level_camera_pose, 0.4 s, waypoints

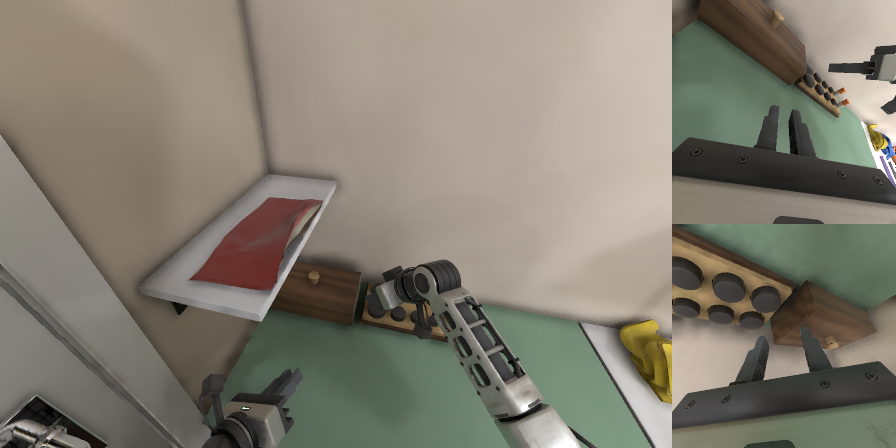R 105 495 420, -33 79 51, -86 -3 -51, 42. L -86 523 242, 45 37 81, 84 -49 -24, 15. Base. Head 0 34. Camera 615, 0 56 83, 100 0 0
R526624355467579551414497449042 L478631311545537581584451476015 B500500500 E500500

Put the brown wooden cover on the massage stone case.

R490625371448569550431500428048 L478631311545538581584451476015 E501500
